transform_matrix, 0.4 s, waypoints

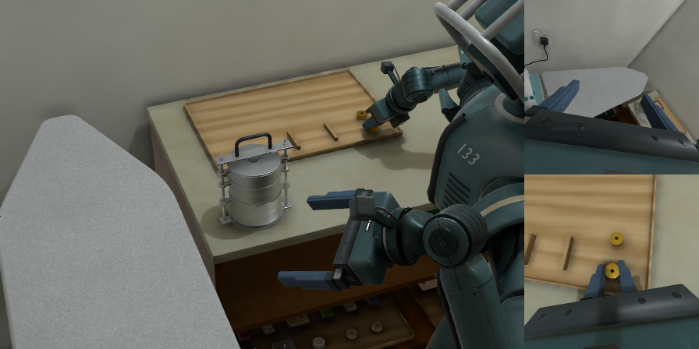R 232 -595 28, 41 -45 -79, -74 -68 0, 24. L 362 312 450, 84 -37 -40, -27 -92 28, 110. Base. Camera 333 1161 1199, 8 -79 -60, -100 -8 -2
right matrix: 0.535 -0.736 0.414 0.232 -0.581 -0.677 -0.452 -0.595 0.613 0.001 -0.790 0.028; gripper: 0.024
left matrix: 0.467 -0.267 0.843 0.362 0.133 -0.921 -0.365 0.312 0.874 0.283 -0.395 0.450; gripper: 0.110
base: 0.000 0.000 0.000

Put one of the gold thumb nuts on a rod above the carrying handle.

right matrix: 0.541 -0.730 0.418 0.234 -0.576 -0.684 -0.448 -0.593 0.613 0.001 -0.790 0.044; gripper: 0.000
